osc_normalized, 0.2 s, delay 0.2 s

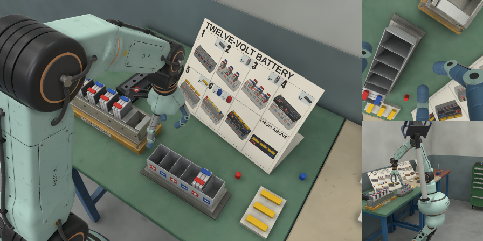R 382 10 164, 0 -1 -100, 100 1 0, 71, tips 0 -81 146, 22 12 147, -21 13 146. Base. Camera -59 -336 938, 49 34 -80, 57 -82 1

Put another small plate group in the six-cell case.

[0.056, 0.329, 0.008, 0.000, 0.000, 0.000, 0.00, 0.000, 0.000, 0.000, 0.000, 0.000, 0.000, 0.000, 0.000, 0.000, 0.000, 0.000, 0.000]
